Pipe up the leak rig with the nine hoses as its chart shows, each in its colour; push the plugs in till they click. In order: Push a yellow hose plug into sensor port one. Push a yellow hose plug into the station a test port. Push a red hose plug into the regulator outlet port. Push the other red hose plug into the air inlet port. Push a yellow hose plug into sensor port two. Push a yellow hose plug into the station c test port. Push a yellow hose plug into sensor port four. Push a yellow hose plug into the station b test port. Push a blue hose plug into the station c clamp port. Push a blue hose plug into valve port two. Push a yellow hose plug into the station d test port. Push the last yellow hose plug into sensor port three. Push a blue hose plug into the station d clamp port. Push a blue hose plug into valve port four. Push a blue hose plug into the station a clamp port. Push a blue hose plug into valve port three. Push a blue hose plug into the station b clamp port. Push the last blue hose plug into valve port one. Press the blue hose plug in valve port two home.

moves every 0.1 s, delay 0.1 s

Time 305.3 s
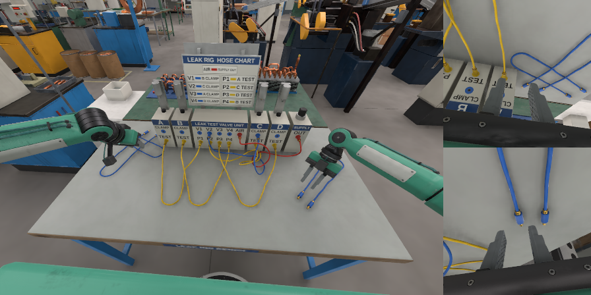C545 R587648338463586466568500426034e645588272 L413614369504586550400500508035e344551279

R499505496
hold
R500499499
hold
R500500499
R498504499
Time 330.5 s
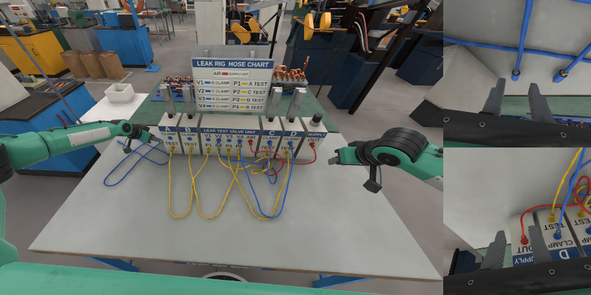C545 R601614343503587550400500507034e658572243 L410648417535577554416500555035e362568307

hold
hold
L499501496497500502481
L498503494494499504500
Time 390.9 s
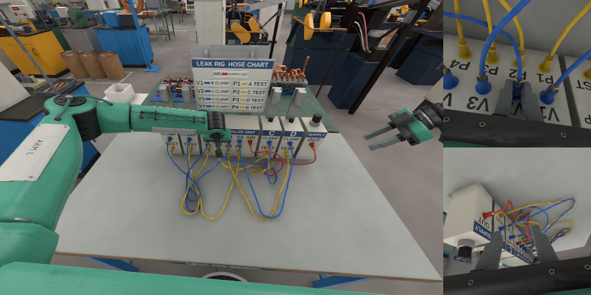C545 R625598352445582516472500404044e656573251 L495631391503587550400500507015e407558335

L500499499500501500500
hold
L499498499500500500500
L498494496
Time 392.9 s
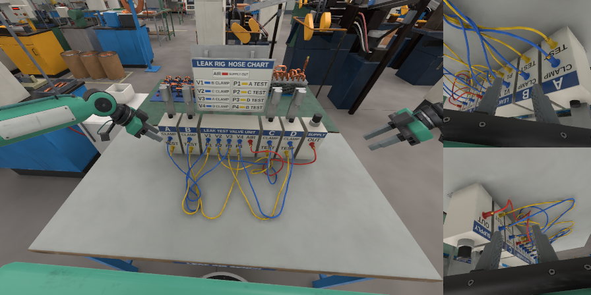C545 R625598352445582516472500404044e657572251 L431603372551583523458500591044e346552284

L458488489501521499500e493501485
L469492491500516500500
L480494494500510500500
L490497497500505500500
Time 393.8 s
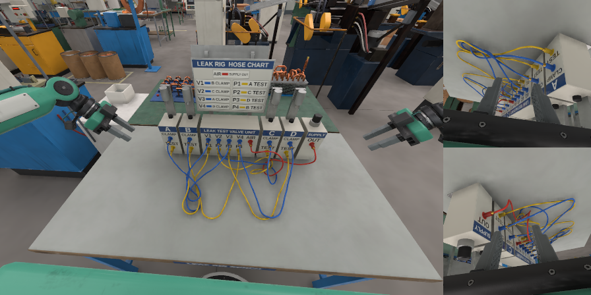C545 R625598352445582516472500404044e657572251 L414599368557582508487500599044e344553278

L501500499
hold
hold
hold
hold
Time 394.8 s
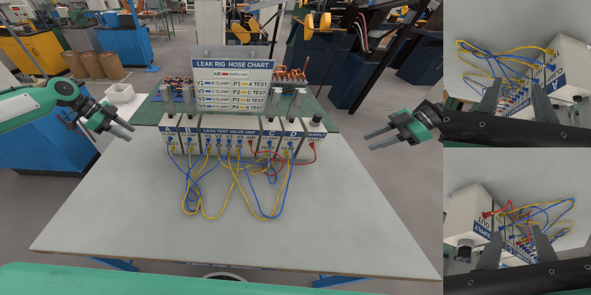C545 R625598352445582516472500404044e657572251 L414599368557582508487500599044e344553279

done
